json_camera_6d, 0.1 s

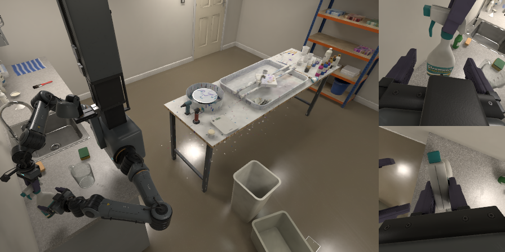R -754 299 1093, -10 85 52, -93 -27 25, 28. L -668 349 1080, -89 -2 45, 36 -63 69, 94. Base. Camera 1324, 2 -73 -68
{"right": {"position": [-0.754, 0.299, 1.093], "rotation": [-0.348, 0.459, -0.817, -0.932, -0.265, 0.247], "gripper": 0.028}, "left": {"position": [-0.668, 0.349, 1.080], "rotation": [-0.266, -0.779, -0.568, 0.363, -0.626, 0.690], "gripper": 0.094}, "base": [0.000, 0.000, 0.000]}

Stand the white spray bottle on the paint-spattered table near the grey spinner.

{"right": {"position": [-0.755, 0.297, 1.091], "rotation": [-0.348, 0.458, -0.818, -0.932, -0.265, 0.248], "gripper": 0.000}, "left": {"position": [-0.652, 0.351, 1.071], "rotation": [-0.388, -0.776, -0.498, 0.364, -0.625, 0.691], "gripper": 0.094}, "base": [0.000, 0.000, 0.000]}
